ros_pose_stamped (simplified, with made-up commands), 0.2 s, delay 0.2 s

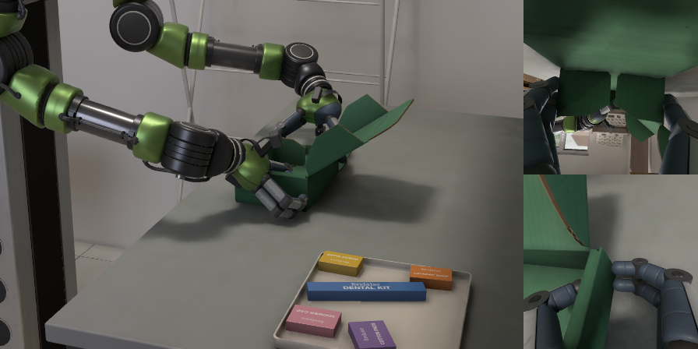R 475 -98 16, 78 21 -59, 12 -97 -19, 7, tips 0 -15 127, 12 9 129, -12 9 129. L 439 104 37, -8 -83 -56, 99 -11 2, 126, tips 0 75 144, 12 -68 145, -12 -71 148. Base. Camera 701 -1410 558, -21 91 -35, 97 23 2
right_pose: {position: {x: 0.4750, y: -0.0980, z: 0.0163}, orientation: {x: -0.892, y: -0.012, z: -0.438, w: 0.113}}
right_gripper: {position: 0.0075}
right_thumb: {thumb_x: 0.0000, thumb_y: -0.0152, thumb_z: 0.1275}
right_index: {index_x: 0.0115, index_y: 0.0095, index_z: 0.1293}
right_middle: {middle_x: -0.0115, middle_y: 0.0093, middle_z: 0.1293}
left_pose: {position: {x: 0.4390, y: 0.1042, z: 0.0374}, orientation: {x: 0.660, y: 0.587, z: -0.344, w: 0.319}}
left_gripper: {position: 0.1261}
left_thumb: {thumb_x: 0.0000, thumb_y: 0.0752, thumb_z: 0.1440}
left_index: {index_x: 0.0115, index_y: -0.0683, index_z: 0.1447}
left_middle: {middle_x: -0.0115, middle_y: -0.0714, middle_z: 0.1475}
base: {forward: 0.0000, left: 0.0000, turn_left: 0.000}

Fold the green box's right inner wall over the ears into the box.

right_pose: {position: {x: 0.4726, y: -0.0968, z: 0.0046}, orientation: {x: -0.876, y: -0.026, z: -0.464, w: 0.127}}
right_gripper: {position: 0.0000}
right_thumb: {thumb_x: 0.0000, thumb_y: -0.0029, thumb_z: 0.1188}
right_index: {index_x: 0.0115, index_y: -0.0017, index_z: 0.1235}
right_middle: {middle_x: -0.0115, middle_y: -0.0022, middle_z: 0.1229}
left_pose: {position: {x: 0.4402, y: 0.1032, z: 0.0357}, orientation: {x: 0.660, y: 0.587, z: -0.343, w: 0.320}}
left_gripper: {position: 0.1126}
left_thumb: {thumb_x: 0.0000, thumb_y: 0.0620, thumb_z: 0.1484}
left_index: {index_x: 0.0115, index_y: -0.0470, index_z: 0.1484}
left_middle: {middle_x: -0.0115, middle_y: -0.0655, middle_z: 0.1497}
base: {forward: 0.0001, left: -0.0001, turn_left: 0.000}
